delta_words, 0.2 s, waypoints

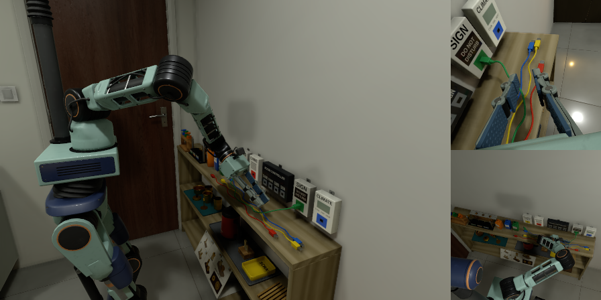R 126 406 774, 60 64 -49, -63 0 -78, 27. Base. Camera 501, 0 28 96, 100 0 0

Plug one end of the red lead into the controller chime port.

R left 10 down 12 near 1 cw 9 B500500500
